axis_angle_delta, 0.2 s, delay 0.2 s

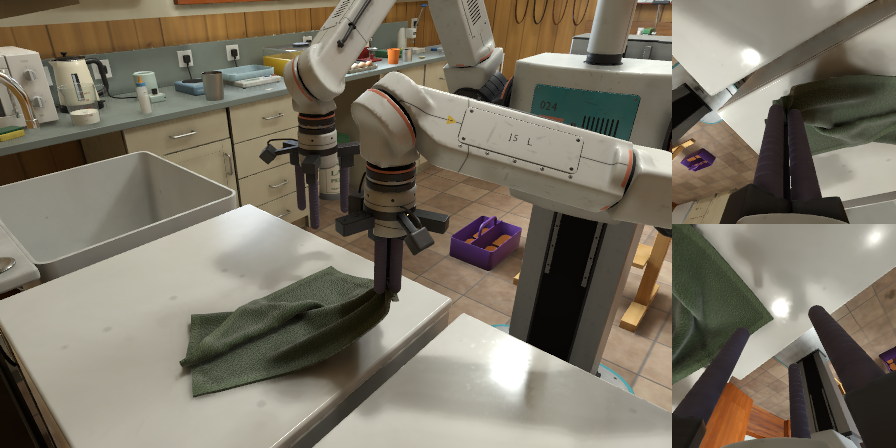R 571 -283 115, 0 0 -100, 7 -100 0, 81. L 660 -54 104, 0 0 -100, 97 -26 0, 9. Camera 1100 282 488, -63 -63 -46, -70 72 -2

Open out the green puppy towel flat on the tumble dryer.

right position: 2.6 3.2 -4.1; rotation: -0.08 -0.28 0.96 1.1; gripper: 5.7
left position: 0.0 0.0 0.0; gripper: 0.4
